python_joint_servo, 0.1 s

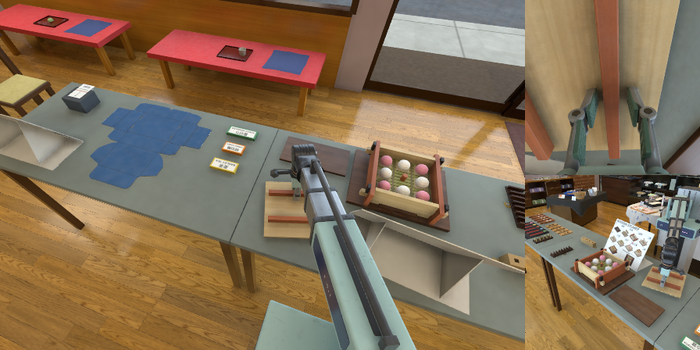R joints -25 77 82 82 0 -78 -82, 602 255 31, 0 0 -100, 96 30 0, 38. Torso joints 704. Base. Camera 25 195 886, 57 20 -79, 33 -94 0
arm.servo_j([-0.433, 1.353, 0.082, 0.082, 0.000, -1.355, -1.439])
arm.gripper.move(0.038)
torso.move(0.704)
base.move(0.000, 0.000, 0.000)

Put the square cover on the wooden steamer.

arm.gripper.move(0.000)
